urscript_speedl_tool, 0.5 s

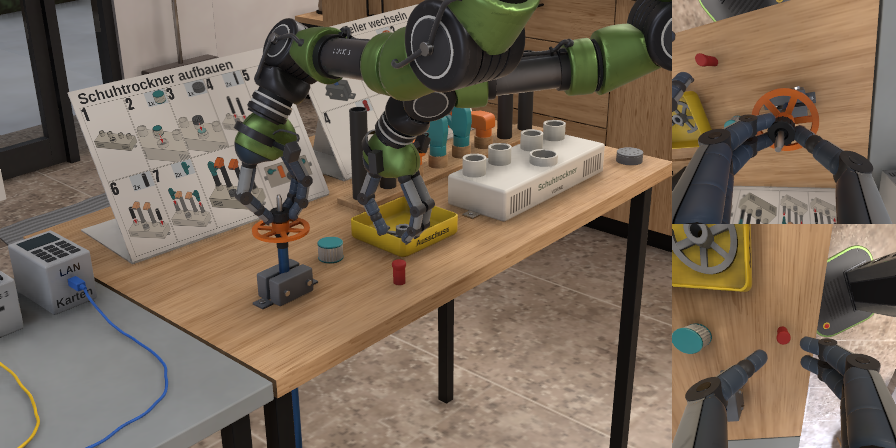R 64 593 1312, 5 100 -5, 79 -7 -62, 35, tips 0 -27 145, 12 26 146, -12 25 147. L -110 547 1288, 9 100 4, -87 10 -48, 18, tips 0 17 144, 12 -18 146, -12 -17 146. Base. Camera 685, -2 41 91, 100 5 0

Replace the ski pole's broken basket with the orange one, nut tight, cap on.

speedl(in_tool([0.000, 0.000, 0.000, 0.00, 0.00, 0.00]), a=5) # right
rq_move(183) # right
set_thumb([0.000, 0.000, 0.000]) # right
set_index([0.000, 0.000, 0.000]) # right
set_middle([0.000, 0.000, 0.000]) # right
speedl(in_tool([-0.001, 0.001, 0.000, -0.01, 0.08, 0.92]), a=5) # left
rq_move(249) # left
set_thumb([0.000, 0.000, 0.000]) # left
set_index([0.000, 0.000, 0.000]) # left
set_middle([0.000, 0.000, 0.000]) # left
set_base([0.000, 0.000, 0.000])
